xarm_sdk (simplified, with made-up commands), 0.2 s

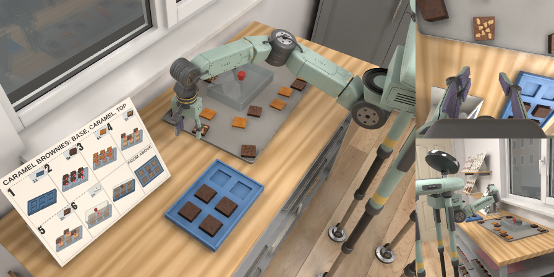R 762 270 92, 0 0 -100, -100 -1 0, 60. Base. Camera 340 1008 989, 29 -61 -74, -90 -43 0
arm.set_servo_cartesian([761.6, 269.6, 92.1, 180.0, 0.2, -89.3])
arm.set_gripper_position(422)
base.move(0.0, 0.0, 0.0)

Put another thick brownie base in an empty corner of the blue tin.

arm.set_servo_cartesian([801.8, 222.1, 92.3, 180.1, 0.0, -85.9])
base.move(0.1, 0.0, 0.0)
